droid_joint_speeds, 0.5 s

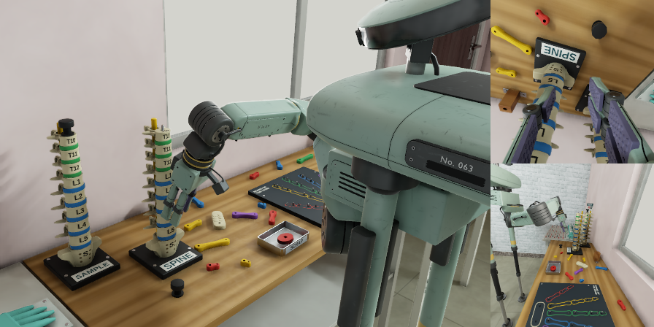R joints 46 102 -66 136 -87 94 -109, 592 144 193, 38 8 -92, -34 94 -6, 43. Torso joints 611. Base. Camera -213 674 720, 68 -62 -39, -66 -75 3

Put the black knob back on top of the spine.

[-0.24, -0.13, -0.30, -0.17, 0.19, 0.02, -0.39, 0.64, 0.000, 0.000, 0.000, 0.000]
